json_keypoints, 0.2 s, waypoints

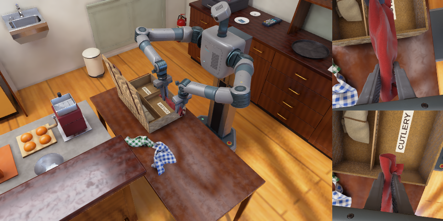R 532 -15 206, 0 17 -99, -100 -1 0, 16. L 526 139 207, 0 -21 -98, -100 0 0, 26. Base. Camera 1260 1058 1403, -39 -58 -71, -82 58 -1
{"right": {"points": [532.4, -35.2, 324.5, 550.3, -14.9, 206.2, 513.9, -15.2, 206.2]}, "left": {"points": [525.7, 163.9, 324.3, 503.0, 138.7, 206.9, 549.0, 138.8, 207.0]}, "base": [0.0, 0.0, 0.000]}

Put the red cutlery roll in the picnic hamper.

{"right": {"points": [532.8, -34.7, 324.5, 549.1, -13.8, 206.3, 515.2, -13.9, 206.4]}, "left": {"points": [526.1, 164.5, 324.5, 504.1, 139.9, 207.1, 547.6, 139.8, 207.0]}, "base": [0.0, -9.0, 0.000]}
